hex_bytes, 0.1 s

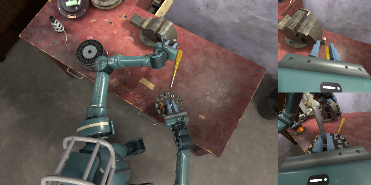R 45 1119 299, -25 21 94, 97 12 23, 14. L 62 1079 603, 35 60 72, 89 2 -45, 30. Camera 1256, -9 95 30, 100 10 0

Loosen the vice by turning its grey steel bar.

7F67FD7F27FD81879FFFF800800800800800800B90
